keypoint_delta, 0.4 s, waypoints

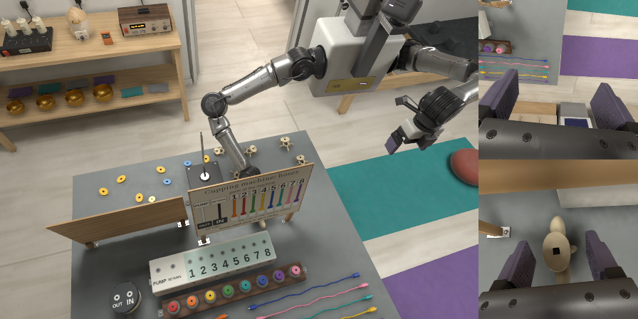R 153 1192 498, 29 71 -65, -91 0 -41, 66. L 541 698 520, 0 100 0, 98 0 18, 94. Base. Camera 1258, 5 84 54, 100 -5 0

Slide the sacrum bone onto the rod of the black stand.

R503519494499501498498501500 B500500500
